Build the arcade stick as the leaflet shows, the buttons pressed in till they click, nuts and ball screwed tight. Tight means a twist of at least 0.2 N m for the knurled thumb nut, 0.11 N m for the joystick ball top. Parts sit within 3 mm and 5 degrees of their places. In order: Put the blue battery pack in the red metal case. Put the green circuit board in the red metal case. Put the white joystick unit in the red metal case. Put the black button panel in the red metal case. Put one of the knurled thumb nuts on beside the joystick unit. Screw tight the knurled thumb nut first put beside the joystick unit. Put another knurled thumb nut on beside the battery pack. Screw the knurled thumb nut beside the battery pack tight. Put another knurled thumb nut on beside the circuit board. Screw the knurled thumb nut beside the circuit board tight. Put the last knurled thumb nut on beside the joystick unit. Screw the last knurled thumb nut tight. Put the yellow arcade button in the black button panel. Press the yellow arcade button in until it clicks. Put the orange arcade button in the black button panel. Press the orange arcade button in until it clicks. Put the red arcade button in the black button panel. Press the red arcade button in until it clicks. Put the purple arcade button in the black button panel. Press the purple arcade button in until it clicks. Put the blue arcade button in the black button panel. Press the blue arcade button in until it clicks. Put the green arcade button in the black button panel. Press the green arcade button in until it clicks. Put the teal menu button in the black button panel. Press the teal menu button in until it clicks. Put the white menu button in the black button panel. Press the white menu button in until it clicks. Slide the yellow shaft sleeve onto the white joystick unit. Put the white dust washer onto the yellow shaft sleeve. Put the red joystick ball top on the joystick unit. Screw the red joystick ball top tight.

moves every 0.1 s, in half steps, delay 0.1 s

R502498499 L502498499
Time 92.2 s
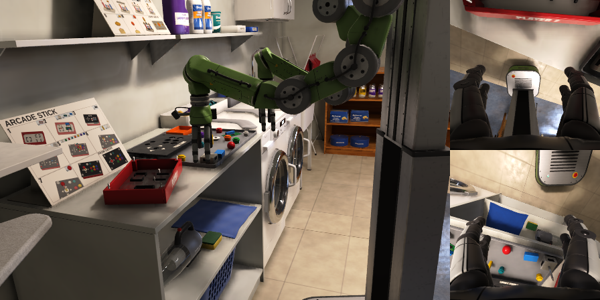C517 R538589619500600500498500400126t518426647i518574647m482574647r482426647e597552576 L478589535500600500502500600126t518574647i518426647m482426647r482574647e546542502

R502504499 L502504499
R501518497e500520500 L501518497e500518500
R501532497e500534500 L501532497e500534500
R504538499e500540500 L504536499e500540500
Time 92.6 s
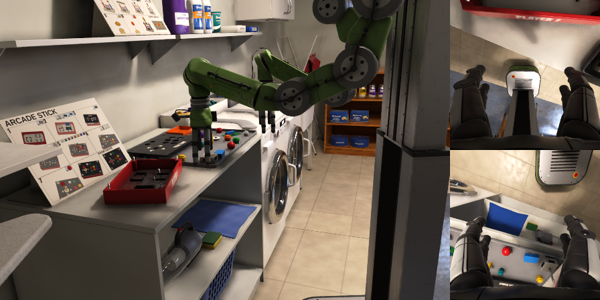C517 R538593619500600500498500400126t518426647i518574647m482574647r482426647e597556576 L478593535500600500502500600126t518574647i518426647m482426647r482574647e546546502

R502530499e500532500 L502528499e500534500
R501514497e498518501 L501516497
L501502497
hold
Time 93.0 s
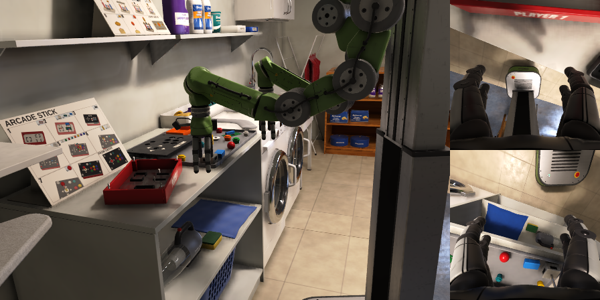C517 R538597619500600500498500400126t518426647i518574647m482574647r482426647e597560576 L478597535500600500502500600126t518574647i518426647m482426647r482574647e546550502

hold
hold
R484498510t500502500i500499500m500499500r500501500 L523500479500498500500
R465498523t500507500i500493500m500493500r500507500 L546502455500494500500
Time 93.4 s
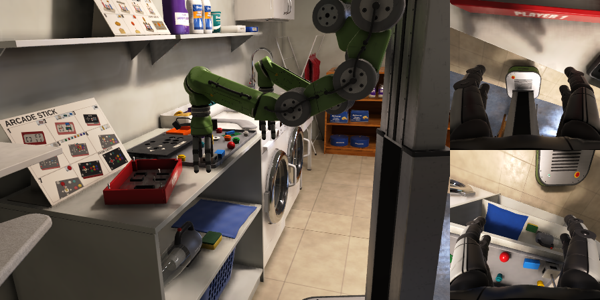C517 R537597620500600500498500400126t518427647i518573647m482573647r482427647e595560577 L480597534500600500501500600126t518574647i518426647m482426647r482574647e548551501

R445496532500502500500t500512500i500488500m500488500r500512500 L566504428500490500500
R435492531501506502500t500511500i500489500m500489500r500511500 L575504411500488500500
R435482514501512502500t500508499i500490499m500490499r500510499 L569504394499480498500
R445476494501516502500t500505500i500489500m500489500r500511500 L555504379499470498500
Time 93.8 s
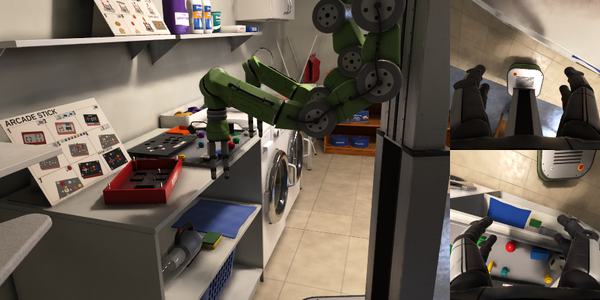C517 R523596626500600499494499400103t518440647i518559647m482559647r482441647e583559586 L494598516499600501491499600126t518574647i518426647m482426647r482574647e564557490

R466478482503516501500t500505500i500489500m500489500r500511500 L538504371499464498500
R486482479503512501500t500506500i500488500m500488500r500512500 L526504366499462498500
R497490486t500507500i500489500m500489500r500511500 L519504364497460497500
R500496494t500508500i500496500m500496500r500504500 L517504365497458497500
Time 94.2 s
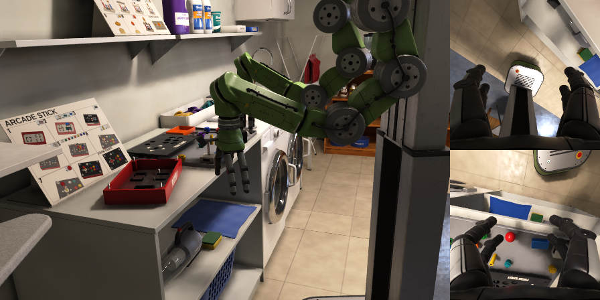C517 R518592623500600501485501401082t518448647i518545647m482545647r482455647e581558586 L500599488499600501464499593126t518574647i518426647m482426647r482574647e574559482

Rt500509500i500496500m500496500r500504500 L515502366497458499500
Rt500505500i500499500m500499500r500501500 L515502368497460499500
Rt500504500i500487499m500487499r500513499 L517502367497460499500
Rt500499500i500499500m500499500r500501500 L519502364497460499500
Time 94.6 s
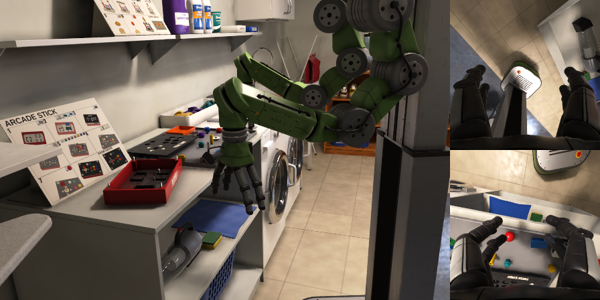C517 R518592622500600500485500401069t518456647i518540647m482540647r482460647e581558586 L503599459500600501437499578126t518574647i518426647m482426647r482574647e575559477

Rt500502500i500498500m500498500r500502500 L526502366497458499500
Rt500502500i500505500m500505500r500495500 L540502372498458501500
Rt500503500 L563502383496458501500
L582502393496456499500
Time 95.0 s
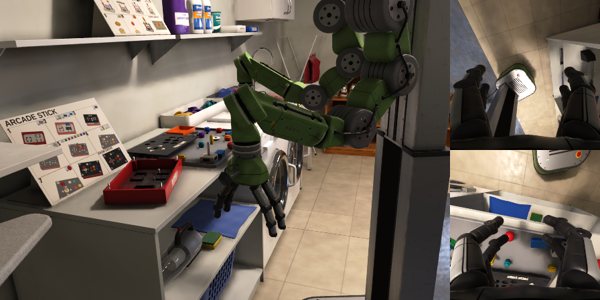C517 R518592622500600500485500401067t518458647i518540647m482540647r482460647e581558586 L512600432499600501417499555126t518574647i518426647m482426647r482574647e575559471

L596504405497456499500
L605504413497458499500
L610502421497458499500
L615504435499456498500
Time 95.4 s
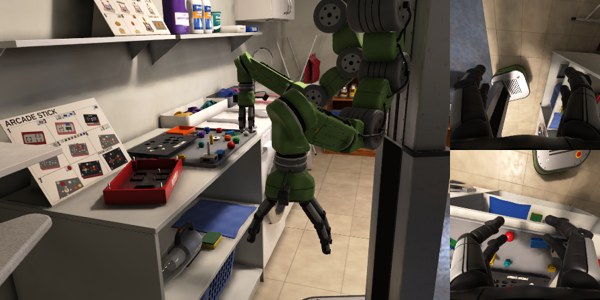C517 R518592622500600500485500401067t518459647i518541646m482541646r482459646e581558586 L533601413499600500403499526126t518574647i518426647m482426647r482574647e581559470

L624504461499454496500
L631504493499454496500
L631502522499456498500
L626502541499460498500
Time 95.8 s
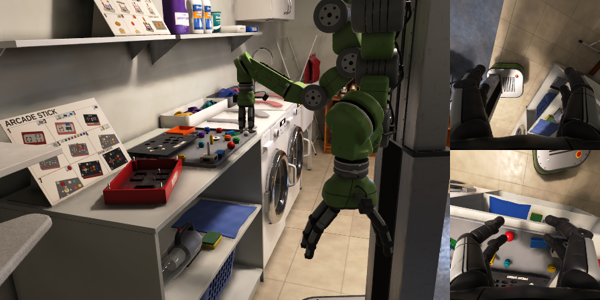C517 R518592622500600501485501401067t518459647i518541646m482541646r482459646e580558586 L560601410499600500400499492126t518574647i518426647m482426647r482574647e589560479

L623502548499462496500
L613504545501464496500e507502568
L588504535501470497500
L561504523501480497500
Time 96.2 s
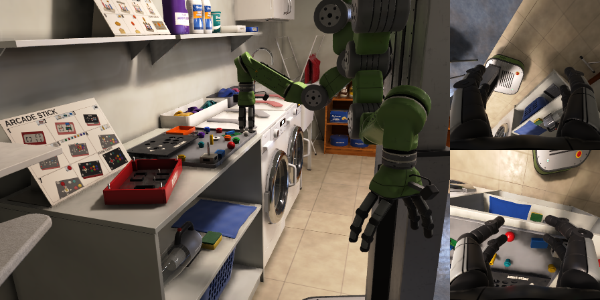C517 R518592623500600500485500401067t518459647i518541646m482541646r482459646e580558586 L583602420499600499406499467126t518574647i518426647m482426647r482574647e591560493

L534502512501490497500
hold
hold
hold
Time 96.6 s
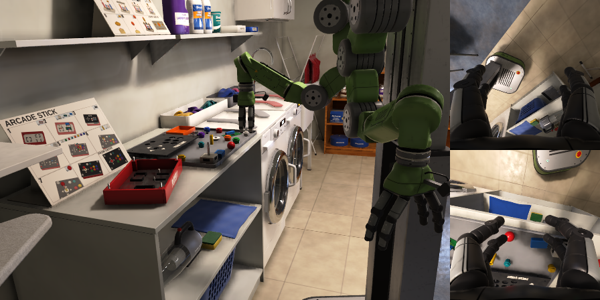C517 R518592622500600501485500401067t518459647i518541646m482541646r482459646e580558586 L587602421500600500407500463126t518574647i518426647m482426647r482574647e590560495

hold
hold
L502500499
L504500499
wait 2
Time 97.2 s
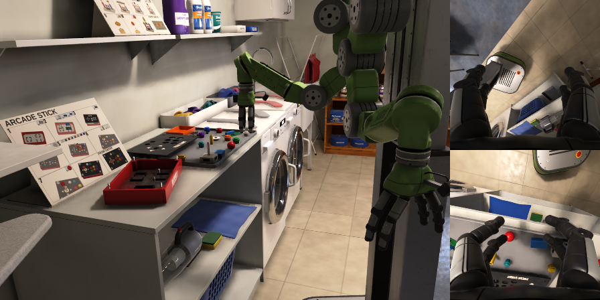C517 R518592622500600501485500401067t518459647i518541646m482541646r482459646e580558586 L587602421500600500407500463126t518574647i518426647m482426647r482574647e590560495

hold
B504501500
B514504499
B528508498
B539512497
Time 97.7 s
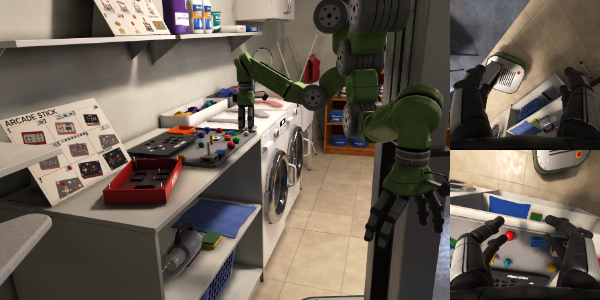C517 R516592622499600500485500401067t518459647i518541646m482541646r482459646e575558585 L585602420499600500407499463126t518574647i518426647m482426647r482574647e584560493

B546514497
B547514497
B542512498
B530509498
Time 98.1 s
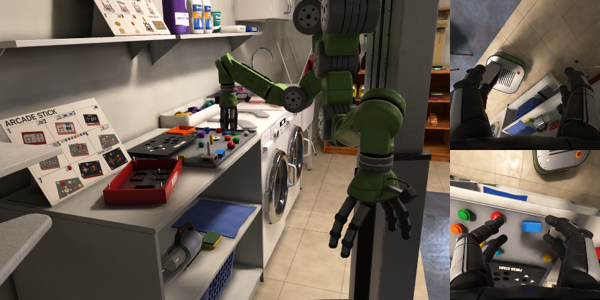C517 R495593617500600501484501401067t518459647i518541646m482541646r482459646e555558580 L562602414501600500407501464126t518574647i518426647m482426647r482574647e564560488

B516505499
hold
hold
hold
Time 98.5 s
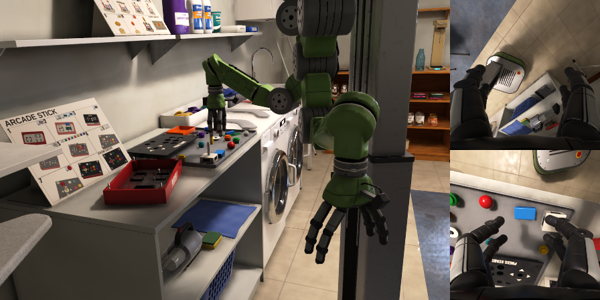C517 R490592615500600501484501401067t518459647i518541646m482541646r482459646e552558578 L556602413500600500407500464126t518574647i518426647m482426647r482574647e560560487

hold
hold
hold
hold
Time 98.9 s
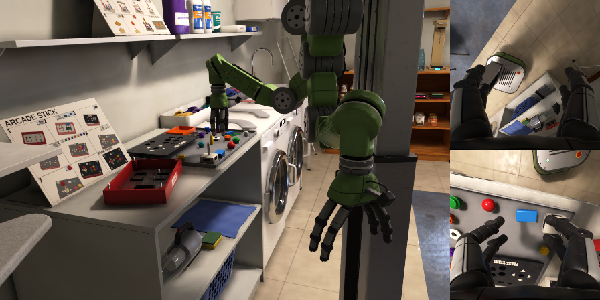C517 R490593615500600500484500401067t518459647i518541646m482541646r482459646e552558579 L556602413500600500407500464126t518574647i518426647m482426647r482574647e560560487

hold
hold
hold
hold
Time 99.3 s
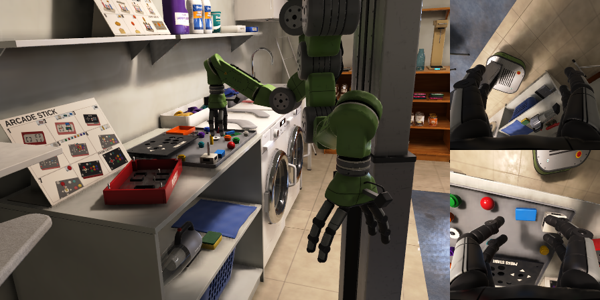C517 R490592615500600501484500401067t518459647i518541646m482541646r482459646e552558579 L557602413500600500407500464126t518574647i518426647m482426647r482574647e560560487

hold
hold
hold
R496522499500502500500
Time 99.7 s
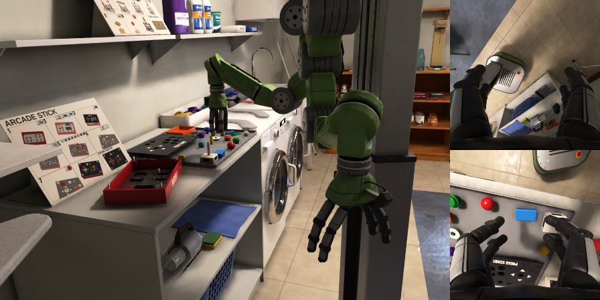C517 R490592615500600501484500401067t518459647i518541646m482541646r482459646e552558579 L556602413500600500407500464126t518574647i518426647m482426647r482574647e560560487

R491546499500506500500e498524501
R485564501500508500500
R484574501498508501500e498528501
R487564500
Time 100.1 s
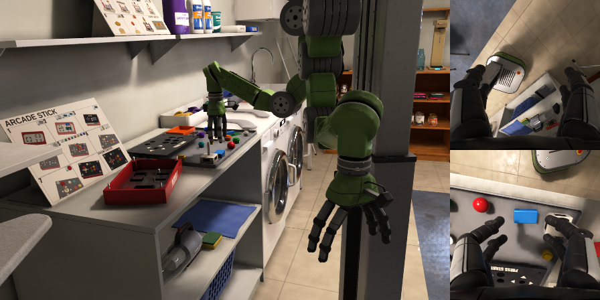C517 R487603616501600500480500402067t518459647i518541646m482541646r482459646e551564579 L557602413500600500407500464126t518574647i518426647m482426647r482574647e560560487

R494546500501502502500
R499522498
hold
R502498499
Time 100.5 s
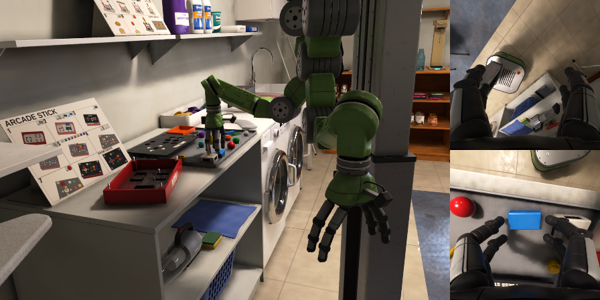C517 R486612615500600500478500402067t518459647i518541646m482541646r482459646e551566579 L556602413500600500407500464126t518574647i518426647m482426647r482574647e560560487

hold
hold
R502504499
R503508501500502500500
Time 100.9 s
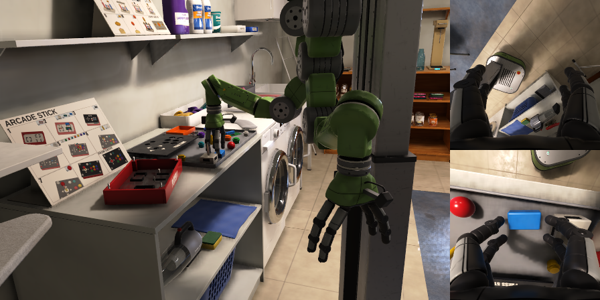C517 R486612615500600500478500402067t518459647i518541646m482541646r482459646e551566579 L556602413500600500407500464126t518574647i518426647m482426647r482574647e560560487

R503510501
R502510499
R502508499
R502508499
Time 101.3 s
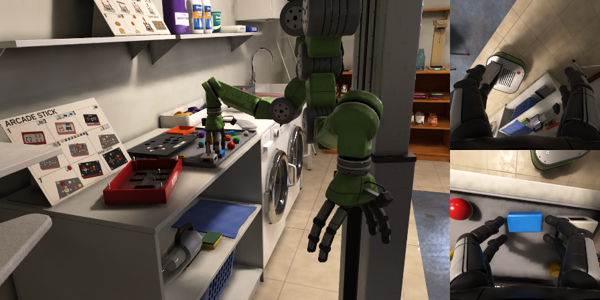C517 R486614616500600500477500403067t518459647i518541646m482541646r482459646e551567578 L556602413500600500407500464126t518574647i518426647m482426647r482574647e560560487

R502508499
hold
hold
hold
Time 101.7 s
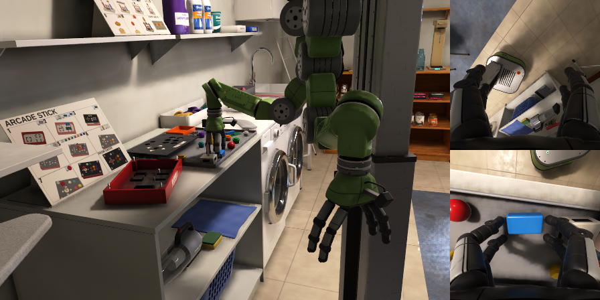C517 R486615616500600500477500403067t518459647i518541646m482541646r482459646e551567578 L556602413500600500407500464126t518574647i518426647m482426647r482574647e560560487

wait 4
R502498499
Rm500501501
hold
hold
Rt500506500i500494500m500494500r500506500
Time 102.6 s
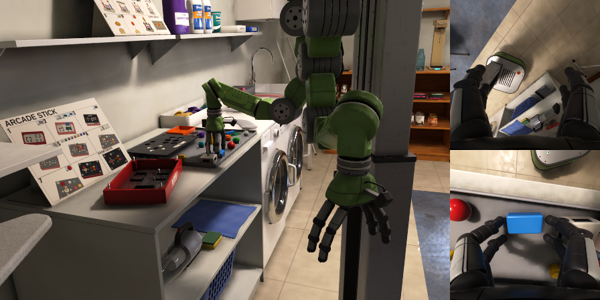C517 R486615616500600500477500403067t518459647i518541646m482542647r482459646e552567578 L556602413500600500407500464126t518574647i518426647m482426647r482574647e560560487

Rt500511500i500489500m500489499r500511500
Rt500511500i500489500m500488499r500511500
Rt500507498i500489498m500490498r500511498
Rt500518495i500472492m500477493r500523493
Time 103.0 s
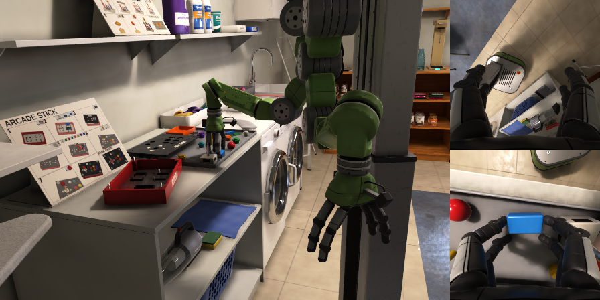C517 R486615616500600500477500403056t518465647i518537647m482530646r482470646e552567578 L556602413500600500407500464126t518574647i518426647m482426647r482574647e560560487

Rt500529490i500457484m500466486r500535486
R502484499t500530490i500457484m500471488
R502458499t500533489i500456483m500483493r500517493
R499430498t500528492i500462488m500496500r500504500
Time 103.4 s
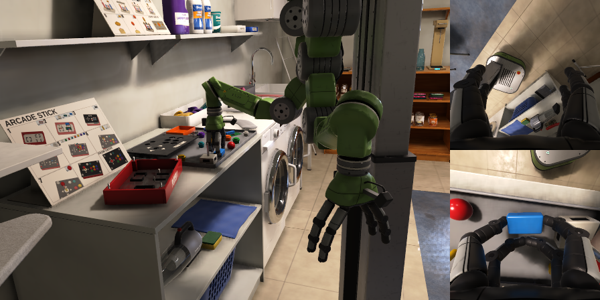C517 R486611616500600500477500403053t518466646i518535646m482506638r482495638e551566578 L556602413500600500407500464126t518574647i518426647m482426647r482574647e560560487

R496402495t500523494i500468491m500502502r500499502
R487404486500484500500t500519496i500473494m500506503r500494503
R473428476500456500500t500515498i500477496m500509504r500491504
R462460464499434498500t500513498i500481497m500510504r500489504
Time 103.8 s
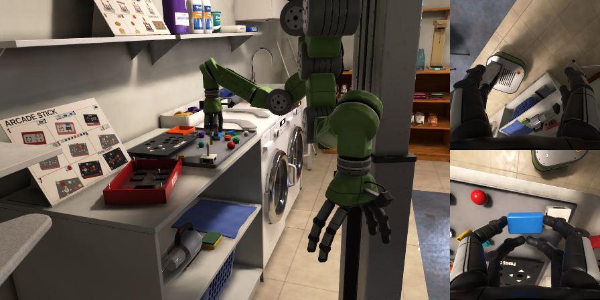C517 R483593613499600500492500400054t518466647i518536647m482511642r482489642e547557580 L557602413500600500407500464126t518574647i518426647m482426647r482574647e560560487

R453488457499422498500t500512498i500482497m500509503r500491503
R448504454500418500500t500511498i500484497m500507501r500493501
R448510453501418502500i500483497m500503500r500497500
R448510453501418502500t500514497i500479496m500498499r500502499
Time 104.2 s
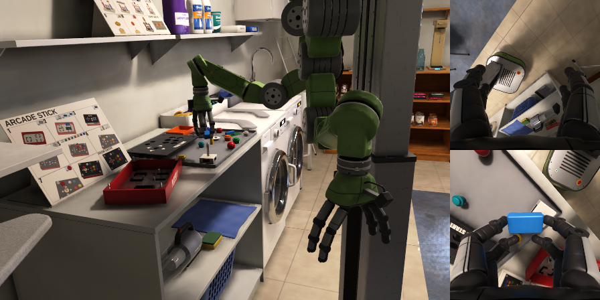C517 R472593603500600501550500413055t518466647i518536647m482520644r482480644e541553579 L556602413500600500407500464126t518574647i518426647m482426647r482574647e560560487

R448510453498418501500t500518496i500474494m500492498r500508498
R449510452498418501500t500519496i500471493m500490497r500510497
R449508452499418503500i500472493m500493498r500507498
R448508453499418503500t500517496i500475494m500499500r500501500
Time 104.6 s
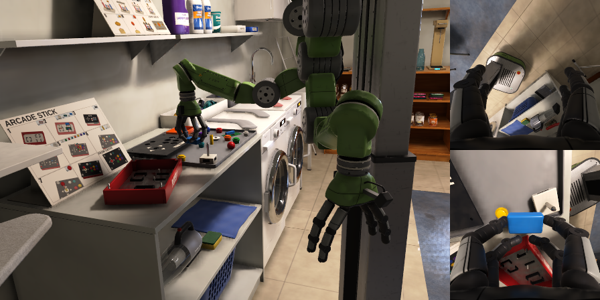C517 R460595592501600500591499459054t518466647i518536647m482512642r482489642e533551578 L556602413500600500407500464126t518574647i518426647m482426647r482574647e560560487

R448510453501418502500t500514497i500478496m500505502r500495502
R448510453501418502500t500512498i500482497m500509503r500492503
R448510453499418503500t500510498i500484497m500509502r500491502
R448508453499418503500i500484497
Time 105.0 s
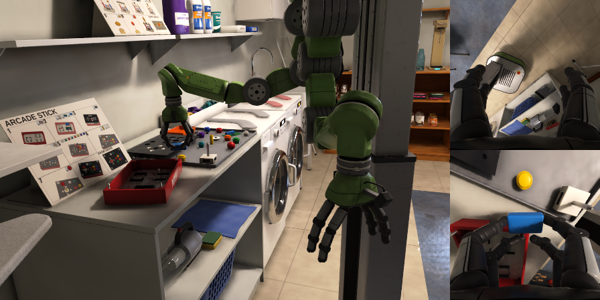C517 R448598582501600501598499520055t518466647i518536647m482519644r482482644e523548575 L556602413500600500407500464126t518574647i518426647m482426647r482574647e560560487

R450508454499418503500t500512498i500482497m500501500r500498500
R449510452499418503500t500516496i500477494m500494498r500506498
R448510453499418503500t500519495i500471492m500489496r500511496
R446508453499418503500
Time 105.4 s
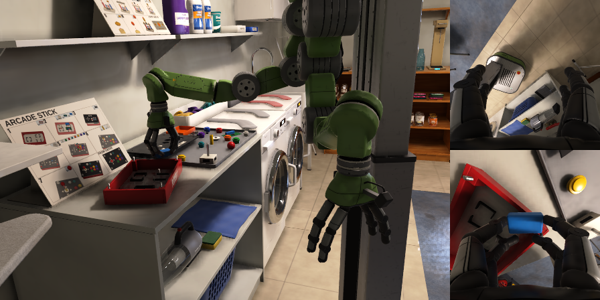C517 R437600572501600501568499573054t518466647i518536647m482516643r482485643e513543572 L556602413500600500407500464126t518574647i518426647m482426647r482574647e560560487

R446508453499418503500i500473493m500496499r500504499e451440481 Le500502500
R448512454499420503500t500517496i500475494m500502501r500498501
R451516456499428503500t500515497i500478495m500505502r500495502
R460526463499446503500t500513497i500480496m500506502r500494502
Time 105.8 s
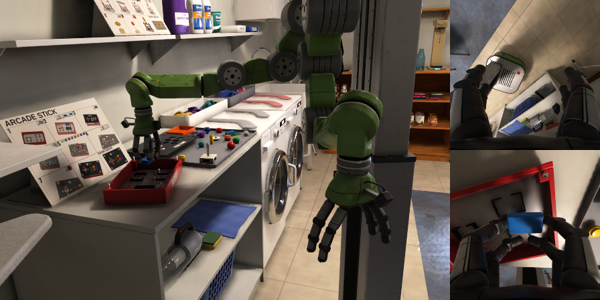C517 R426604561502600501515499599054t518466647i518536647m482514642r482487642e501532567 L556602413500600500407500464126t518574647i518426647m482426647r482574647e560561487

R470530474t500512498i500481496m500506502r500495502
R482528485499494504500r500496501
Rt500515497i500479495m500499500r500501500e495514498
Rt500516497i500476495m500496499r500503499
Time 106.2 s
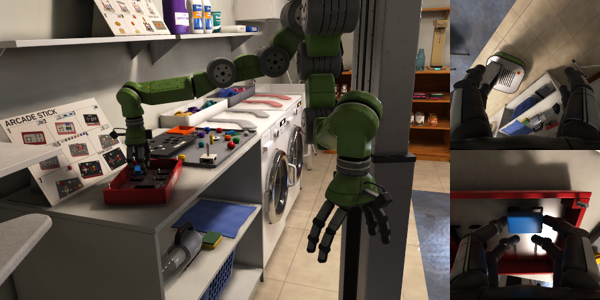C517 R421609557500600501504499600055t518465647i518536647m482518644r482482644e496532565 L556602413500600500407500464126t518574647i518426647m482426647r482574647e560561487

Rt500517496i500475494m500495498r500505498
Ri500476494m500497499r500503499
R503500501t500516497i500477495m500501500r500501500
Rt500515497i500479496r500498501
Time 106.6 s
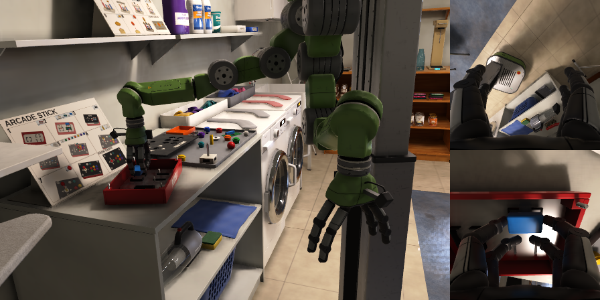C517 R421609557500600501504499600055t518466647i518536647m482515643r482486643e497533565 L556602413500600500407500464126t518574647i518426647m482426647r482574647e560561487

Rt500514497i500480496m500503501r500497501
Rm500503501r500497501
hold
Ri500479496m500501500
Rt500515497i500478495m500498500r500501499
Rr500502499
R503500501497502503500i500477495
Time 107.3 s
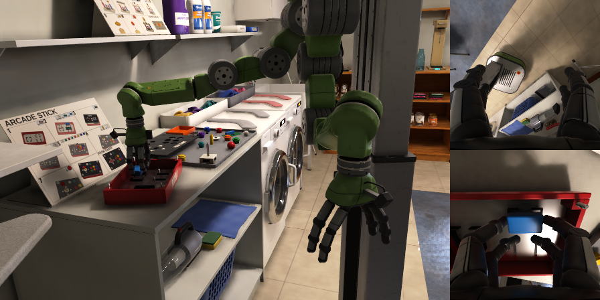C517 R421609557499600500504500600055t518466647i518536647m482516643r482484643e497533565 L556602413500600500407500464126t518574647i518426647m482426647r482574647e560561487

R503502501493502509500
R505504502492502513500
R507506502491502516500t500514497i500479496m500501500r500499501
R506506500493500515500i500480496m500502500r500498501
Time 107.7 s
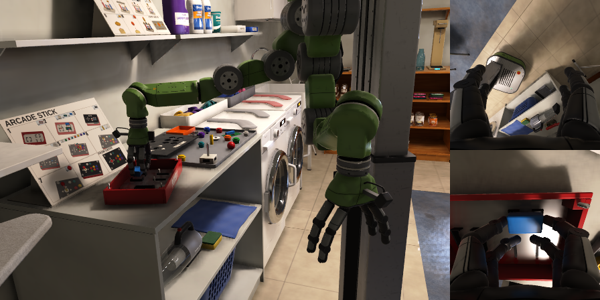C517 R421610558491599495505505600055t518466647i518536647m482516643r482485643e503539567 L556602413500600500407500464126t518574647i518426647m482426647r482574647e560561487

R504506501495500510500
R503504503498500505500t500513497
R506502504499500503500t500514497i500479496
R506498504t500515497i500478495m500499500r500501499
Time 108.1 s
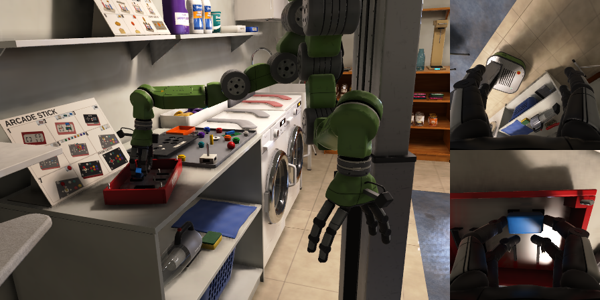C517 R422611558486599493505508600055t518466647i518536647m482518643r482483644e507542568 L556602413500600500407500464126t518574647i518426647m482426647r482574647e560561487

R506500504t500516497i500477495m500498499r500502499
R505500502501500497500
R503500501503500490500
R498502501506500487500
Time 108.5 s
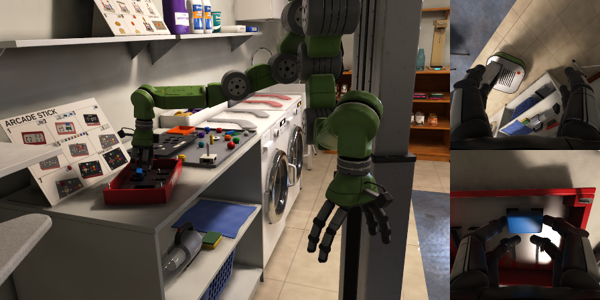C517 R422611558489599494505507600055t518465647i518536647m482516643r482485643e506541568 L556602413500600500407500464126t518574647i518426647m482426647r482574647e560561487

R497502499507500485500
R497500499506500487500
hold
hold
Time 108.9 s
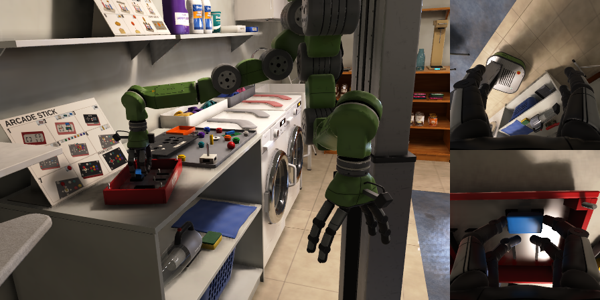C517 R421612558497600498505502600055t518465647i518536647m482516643r482485643e499536566 L556602413500600500407500464126t518574647i518426647m482426647r482574647e560561487

hold
Rt500515497i500479496m500501501r500499501
hold
R503498501
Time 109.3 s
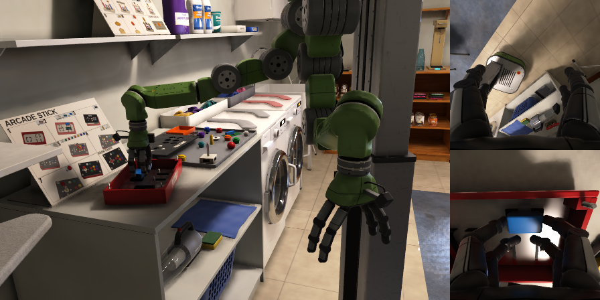C517 R421612558497600498505502600055t518465647i518536647m482517643r482484643e499536566 L556602413500600500407500464126t518574647i518426647m482426647r482574647e560561487

hold
hold
R501498502503502497500
R500500500504502494500t500514497i500480496m500501500r500499500
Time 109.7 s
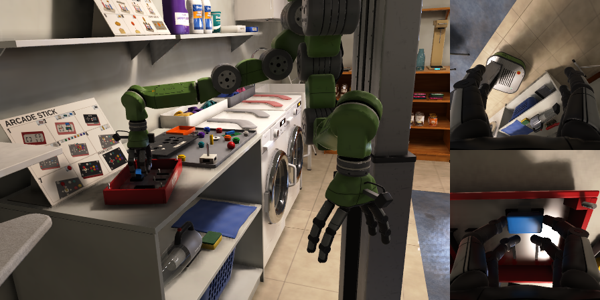C517 R421612558498600499506502600055t518465647i518536647m482517644r482484644e498535566 L556602413500600500407500464126t518574647i518426647m482426647r482574647e560561487

hold
R500502500502500499500
Rt500515497m500499500
R503498501i500478495r500502499
